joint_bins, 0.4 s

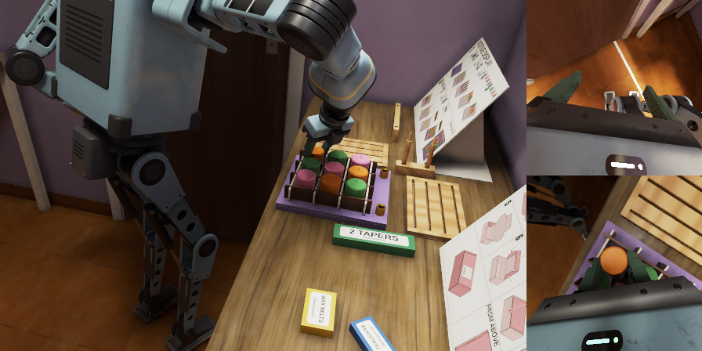R joints 70 108 -100 127 -83 38 -68, 206 -428 876, 11 36 -92, 96 -28 1, 46. L joints -36 8 -10 109 0 -25 3, 138 196 638, 52 -16 -84, -18 -98 7, 110. Torso joints 491. Base. Camera -601 -1012 1447, 60 57 -55, 70 -71 3

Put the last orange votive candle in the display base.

128 127 128 127 128 127 128 134 128 128 128 128 128 128 128 255 128 128 128 128
